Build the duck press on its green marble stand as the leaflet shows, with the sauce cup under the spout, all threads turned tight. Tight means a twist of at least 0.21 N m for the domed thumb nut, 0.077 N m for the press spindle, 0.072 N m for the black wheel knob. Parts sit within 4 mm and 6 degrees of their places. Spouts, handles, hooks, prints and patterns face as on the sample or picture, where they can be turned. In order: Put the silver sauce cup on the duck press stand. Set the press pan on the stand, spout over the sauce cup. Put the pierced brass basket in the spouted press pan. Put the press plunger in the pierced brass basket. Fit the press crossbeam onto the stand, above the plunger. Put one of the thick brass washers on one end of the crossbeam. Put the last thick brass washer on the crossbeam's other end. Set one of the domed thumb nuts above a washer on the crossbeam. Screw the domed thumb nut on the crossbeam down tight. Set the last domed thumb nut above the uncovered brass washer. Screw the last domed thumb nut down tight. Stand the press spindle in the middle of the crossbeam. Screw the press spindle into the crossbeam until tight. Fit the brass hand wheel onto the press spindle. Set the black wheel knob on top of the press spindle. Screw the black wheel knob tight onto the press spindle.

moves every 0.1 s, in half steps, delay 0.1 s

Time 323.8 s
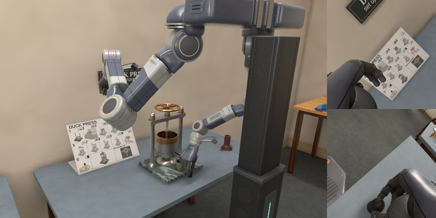C516 R542663540500600501441500419011t515528624i516563626m507545563r490542556l478542551e617573545 L446570531500600501537501407054t515488624i524418625m506419625r490460566l479461559e471555440

R495394512
R493392514500496500500
R493392514500496500500
R491392515498496500500
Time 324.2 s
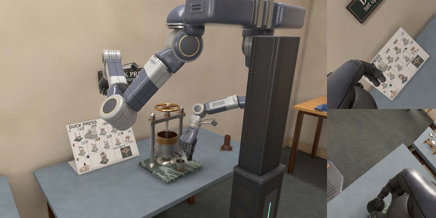C516 R541639543500600501443501418011t515528624i516563626m507545562r490543556l478542551e625569552 L446570531500600501537501407054t515488624i524418625m506419625r490460566l479461559e471555440

R491392515498496500500
R491394515500496500500
R489394515500496500500
R489392515500496500500
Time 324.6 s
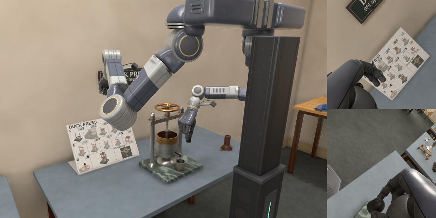C516 R538616546500600501446501416011t515528624i516563626m507545562r490543556l478542551e626565559 L446570531500600501537501407054t515488624i524418625m506419625r490460566l479461559e471555440

R490394517500496500500
R485398522500496500500
R479402532498496500500e461458566
R469414549
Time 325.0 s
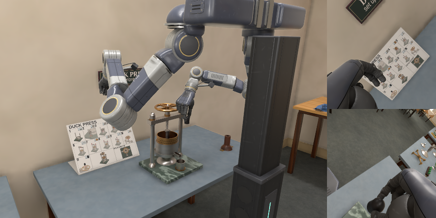C516 R536595550500600501448501415011t515528624i516563626m507545562r490543556l478542551e621560569 L446570531500600501537501407054t515488624i524418625m506419625r490460566l479461559e471555440

R459428566500498500500
R451446576
R447460582500500500500
R448468586e443448542
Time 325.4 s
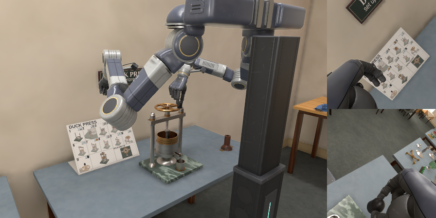C516 R525578566500600500449501414011t515528624i516563626m507545562r490543556l478542551e610549582 L446570531500600501537501407054t515488624i524418625m506419625r490460566l479461559e471555440

R448472586e443446535
R453484576e446454524
R464498559t504523492
R482514534502502501500
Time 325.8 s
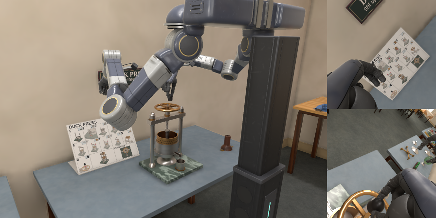C516 R514574584501600500449500414011t515528624i516563626m507545562r490543556l478542551e597538589 L446570531500600501537501407054t515488624i524418625m506419625r490460566l479461559e471555440

R497524511
R504518499
hold
hold
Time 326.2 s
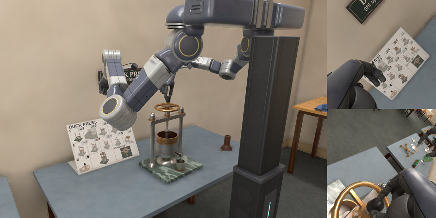C516 R512577587500600501449501414011t517528624i516564626m507545562r490543556l478542551e594538589 L446569531500600501537501407054t515488624i524418625m506419625r490460566l479461559e471555440

R502500500
hold
R500502502500500502500t501522492
R501504504503500503500
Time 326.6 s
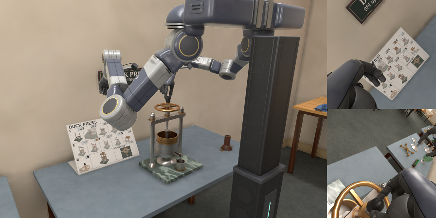C516 R512577587500600501448501414011t517528624i516564626m507545562r490543556l478542551e594538589 L446570531500600501537501407054t515488624i524418625m506419625r490460566l479461559e471555440

R501508504
R502510501
R502510500
R502510500502500501500
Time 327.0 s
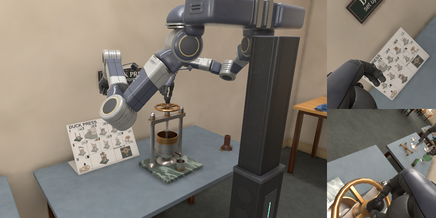C516 R511579588499600502448501414011t517528624i516564626m507545562r490543556l478542551e595539589 L446570531500600501537501407054t515488624i524418625m506419625r490460566l479461559e471555440

R502510500
R502508500
R501508498
R503506497
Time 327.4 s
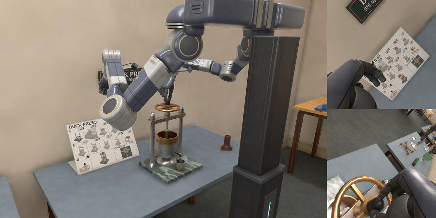C516 R511582588498600503448502414011t517528624i516564626m507545562r490543556l478542551e595540588 L446570531500600501537501407054t515488624i524418625m506419625r490460566l479461559e471555440

R502502500t500522493
hold
hold
R504500499495502497500
R506498499493504496500
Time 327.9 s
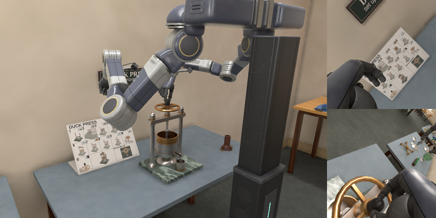C516 R511582588498600503448502414011t517528624i516563626m507545562r490543556l478542551e595540588 L446569531500600501537501407054t515488624i524418625m506419625r490460566l479461559e471555440

R504498499495508497500
R504498499500518498500
R506500499502550500500e543522491
R506500499500584500500
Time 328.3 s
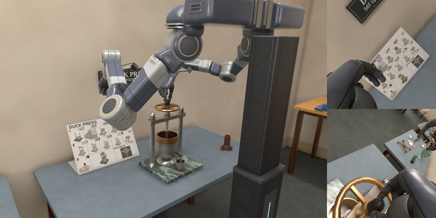C516 R511582588500600499444500417011t516528624i516563626m507545562r490543556l478542551e596541588 L446570531500600501537501407054t515488624i524418625m506419625r490460566l479461559e471555440

R506500499500598500500
R504500499500600500500
R503500497500602500500
R503500497500602500500t504521494i503478492
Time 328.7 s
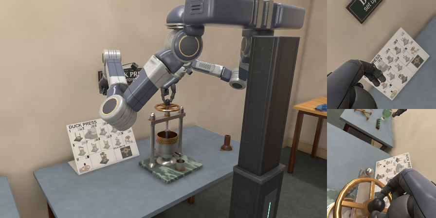C516 R512582588501600500403500474011t514528624i516564626m507545562r490543556l478542551e609550582 L446569531500600501537501407054t515488624i524418625m506419625r490460566l479461559e471555440

R503500497500602500500e494532469
R503500497500602498500
R503500495501600498500
R501500496501600498500
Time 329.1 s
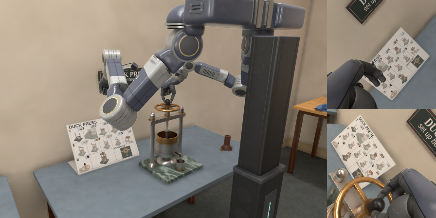C516 R512582588500600499409500541011t515528624i516564626m507545562r490543556l478542551e609558574 L446569531500600501537501407054t515488624i524418625m506419625r490460566l479461559e471555440

R501500496500602500500e419502492
R501500496500600500500
R501500496501582498500
R501498496501560498500
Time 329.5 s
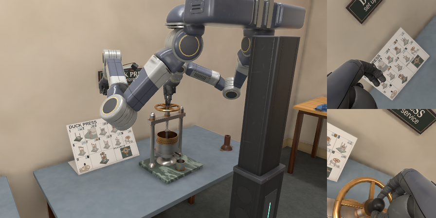C516 R512582588499600499471501596011t515528624i516564626m507545562r490543556l478542551e593560571 L446569531500600501537501407054t515488624i524418625m506419625r490460566l479461559e471555440

R501498498500534498500
hold
hold
Rt503516495i502483494
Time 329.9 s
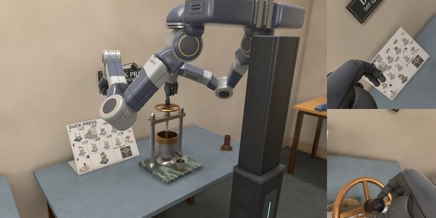C516 R512582588500600499500501600011t515528624i516564626m507545562r490543556l478542551e585559570 L446570531500600501537501407054t515488624i524418625m506419625r490460566l479461559e471555440

R501500496500494500500t501506499i500494499
R501500496500490500500t500499500i500501500
R501500498500482500500t500498500i501502500
R501500498500450500500t500496500i501502500e544502511
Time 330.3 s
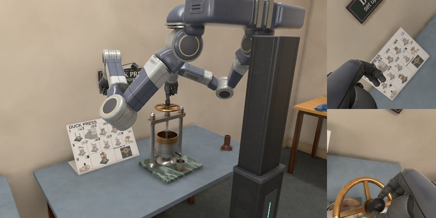C516 R512582588500600500496500600013t515528624i515565626m507545562r490543556l478542551e586559570 L446569531500600501537501407054t515488624i524418625m506419625r490460566l479461559e471555440

R502500500500416500500t500495500i501503500
R504498501500400500500t500497500i499504499m500499505r500498504l500499501e584502512
R506498499500398502500i499503499m500498507r500499503l501498505
R504498499500398502500m500498507r500498507l500499504
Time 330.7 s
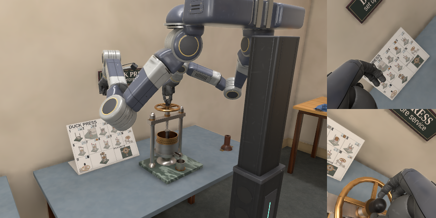C516 R512582588501600499444501583019t515523624i516569626m507545563r490543557l478541551e600560572 L446570531500600501537501407054t515488624i524418625m506419625r490460566l479461559e471555440

R502498500500398502500m500500506r500499504l500499503e553470528
R502498500498398500500m500500505r500500504l500500502
R502498501498400500500r500500502
R502498501499400502500r500500502l500500502
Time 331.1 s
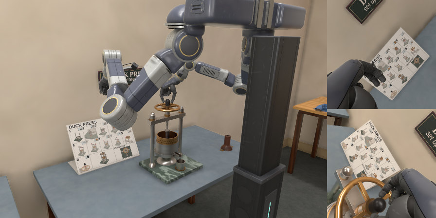C516 R512582588501600500404501529019t515523624i515571625m507543571r490541562l478540556e611554578 L446569531500600501537501407054t515488624i524418625m506419625r490460566l479461559e471555440

R502498500499398502500r500500502
R500496500499398502500r500500502l500500502
R500496500500398502500r500499501
R501498498500396502500r500499501l501500501
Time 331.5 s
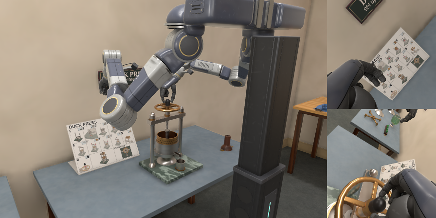C516 R512582588501600500416500446019t515523624i515571625m507543574r490541565l478540558e605545586 L446569531500600501537501407054t515488624i524418625m506419625r490460566l479461559e471555440

R501498498500396500500
R501498498500398500500e397440510
R501500498500402500500
R501498498500418502500
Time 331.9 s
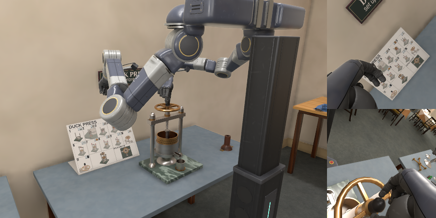C516 R512582588500600500470500405019t515523624i515571625m507543574r490540566l479540559e585534589 L446570531500600501537501407054t515488624i524418625m506419625r490460566l479461559e471555440

R501498498500440502500
R504500499500468500500
hold
R506500500
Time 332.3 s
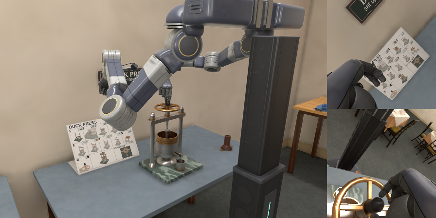C516 R511582588500600499525499403019t515523624i515571625m507543574r490540566l479540559e572528587 L446570531500600501537501407054t515488624i524418625m506419625r490460566l479461559e471555440

hold
R504498499500500500500
hold
Rt500508500i500493500
